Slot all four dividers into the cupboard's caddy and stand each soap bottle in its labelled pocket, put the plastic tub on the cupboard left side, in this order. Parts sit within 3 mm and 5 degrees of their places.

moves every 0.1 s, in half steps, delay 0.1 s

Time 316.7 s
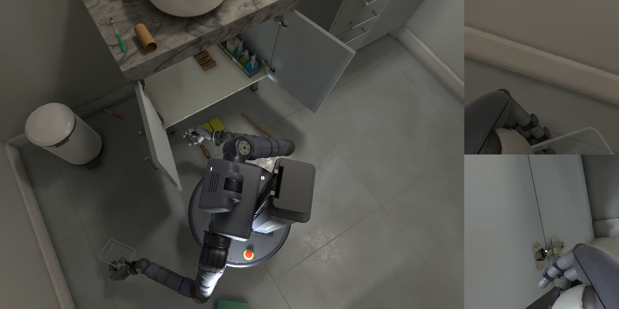C572 R442837383417545466446453570021t514522624i515573625m506544574r490540566l479539559e573824370 L349880222433562541552499585000t516464624i522449626m504450624r488452622l473451609e470847195

R502500502 L498500502 B497500498
B491500488
B484500478
L500498502500502502500 B478501468
R502498500 B471501459
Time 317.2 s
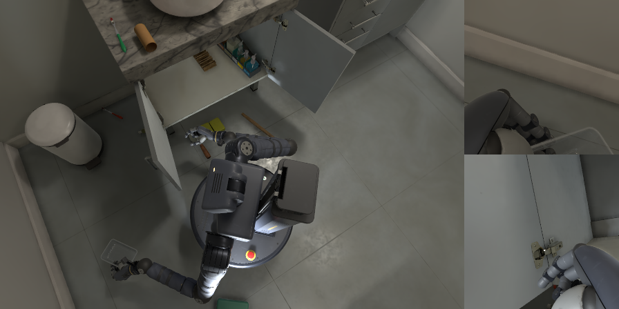C572 R449837384417545468448453571021t514522624i515573625m506544574r490540566l479539559e579823367 L351880225434562543554499584000t516464624i522449626m504450624r488452622l473451609e471847196

L500500502500500500500 B465502452
B459502445
L498500502 B455503439
B451503433
R502500502 L500498502 B447504428
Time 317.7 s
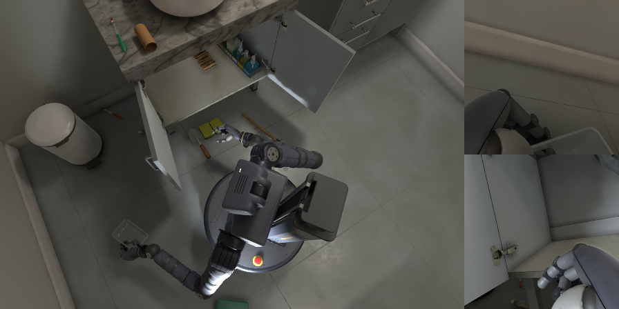C572 R493836390412545487464453581021t514522624i515573625m506544574r490540566l479539559e621823341 L362880257445561557572500570000t516464624i522449626m504450624r488452622l473451609e473847202

B444504425
B443504423
L500500500t501489496i499507497r500501500 B442504422
B442505421
B442505422
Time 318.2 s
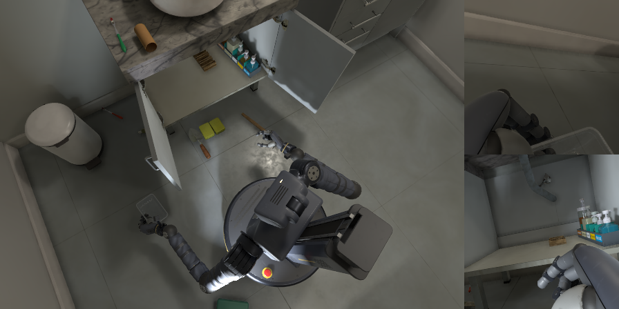C572 R553837381412545514490453588021t514522624i515573625m506544574r490540566l479539559e662822297 L389880292464561570589500546000t516463624i522449626m504450624r487452622l473451609e479847208

Lt501491497i499506498 B444504425
L500500500t501493498i499505498 B447504430
R498500500 B451504433
B455503439
B459503447
